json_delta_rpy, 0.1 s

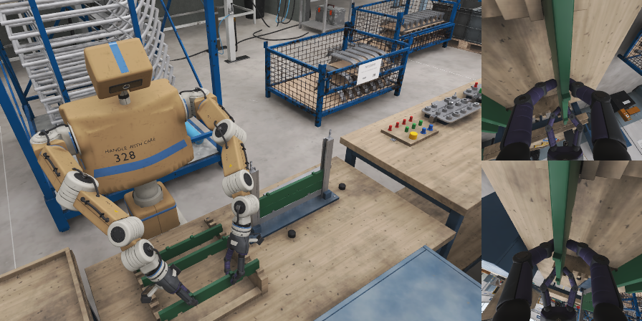R 612 -66 850, 25 43 -87, -96 -1 -28, 10, tips 0 -12 146, 0 14 146. L 611 69 850, 25 -42 -87, 96 0 28, 10, tips 0 12 146, 0 -15 147. Base. Camera 1244 -233 1779, -71 41 -57, 52 85 -5

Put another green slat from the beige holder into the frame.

{"right": {"position": {"x": -0.7, "y": 0.8, "z": 1.9}, "grip": 0.00, "thumb": {"thumb_x": 0.0, "thumb_y": 4.3, "thumb_z": -2.7}, "index": {"index_x": 0.0, "index_y": -5.5, "index_z": -3.5}}, "left": {"position": {"x": 0.0, "y": 0.3, "z": 2.6}, "grip": 0.00, "thumb": {"thumb_x": 0.0, "thumb_y": -6.5, "thumb_z": -2.7}, "index": {"index_x": 0.0, "index_y": 8.8, "index_z": -4.9}}}
